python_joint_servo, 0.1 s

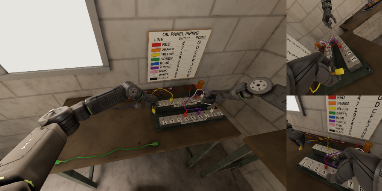R joints 75 78 -76 96 115 -57 11, 501 -324 179, -24 53 -81, 97 20 -16, 17, tips 13 18 104, 13 60 106, 5 36 62, -8 34 55, -18 32 50. L joints 67 22 -74 85 83 -53 -15, 538 -58 101, -2 -14 -99, -32 94 -13, 5, tips 13 -28 104, 13 -52 105, 6 -37 55, -8 -35 49, -18 -34 45. Torso joints 744. Base. Head 0 42. Camera 138 -2 571, 74 0 -67, 0 -100 0
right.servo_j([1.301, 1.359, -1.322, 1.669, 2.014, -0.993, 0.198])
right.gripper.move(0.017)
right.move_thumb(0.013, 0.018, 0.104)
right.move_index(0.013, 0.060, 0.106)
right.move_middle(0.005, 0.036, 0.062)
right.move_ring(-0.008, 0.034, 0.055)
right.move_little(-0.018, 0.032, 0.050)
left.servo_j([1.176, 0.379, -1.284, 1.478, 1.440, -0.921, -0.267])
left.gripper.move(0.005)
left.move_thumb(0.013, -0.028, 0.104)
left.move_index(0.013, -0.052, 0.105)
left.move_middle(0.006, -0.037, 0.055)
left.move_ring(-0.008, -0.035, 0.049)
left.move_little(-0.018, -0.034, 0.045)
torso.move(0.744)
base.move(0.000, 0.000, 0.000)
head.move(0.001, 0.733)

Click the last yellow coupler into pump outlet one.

left.servo_j([1.191, 0.402, -1.305, 1.576, 1.335, -0.873, -0.314])
left.gripper.move(0.000)
left.move_thumb(0.013, -0.031, 0.104)
left.move_index(0.014, -0.049, 0.104)
left.move_middle(0.006, -0.037, 0.056)
left.move_ring(-0.009, -0.035, 0.050)
